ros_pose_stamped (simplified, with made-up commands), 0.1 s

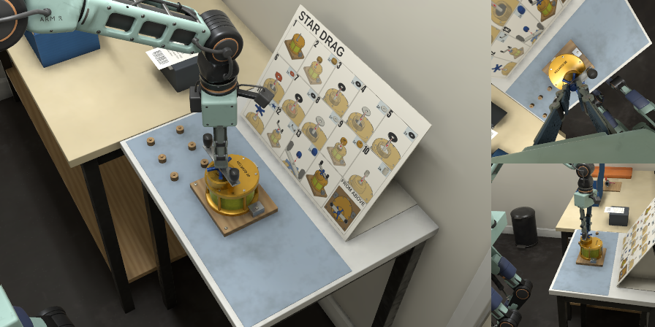R 552 -3 945, 0 0 -100, -54 -84 0, 17. Base. Camera 116 -679 1857, 38 52 -76, 81 -58 1
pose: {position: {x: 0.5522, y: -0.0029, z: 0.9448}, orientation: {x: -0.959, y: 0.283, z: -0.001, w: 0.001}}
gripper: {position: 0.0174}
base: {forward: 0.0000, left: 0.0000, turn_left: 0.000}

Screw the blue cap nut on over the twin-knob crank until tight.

pose: {position: {x: 0.5530, y: -0.0036, z: 0.9448}, orientation: {x: -0.864, y: 0.503, z: -0.001, w: 0.000}}
gripper: {position: 0.0000}
base: {forward: 0.0000, left: -0.0002, turn_left: 0.000}
